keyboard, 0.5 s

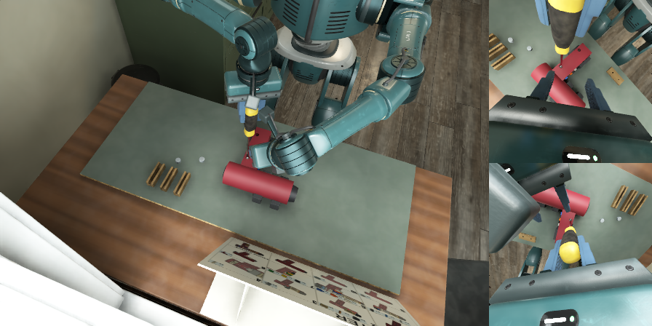R 34 603 507, 0 100 -1, -98 0 -19, 28. L 75 670 457, -17 79 59, 96 0 27, 60. Base. Camera 839, 3 85 53, 100 -3 0

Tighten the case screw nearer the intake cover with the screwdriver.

R> a1 f1 s1 q61 x10
